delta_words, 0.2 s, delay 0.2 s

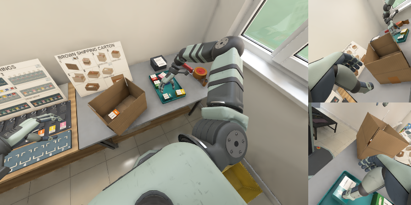R 93 553 439, 13 94 -32, -93 0 -37, 74, tips 13 -4 104, 18 83 105, 3 82 105, -11 82 102. L -375 391 121, 31 91 28, -16 34 -93, 48, tips 12 -9 105, 17 -69 105, 4 -69 105, -10 -71 102. Base. Head -32 58. Camera 662, 0 85 52, 100 0 0

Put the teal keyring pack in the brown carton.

R right 15 down 31 near 1 tipnear 1 cw 1 close 1t500500500i500500500m500500500 L right 0 open 1t500500500i500500500m500500500r500500500 B500500500
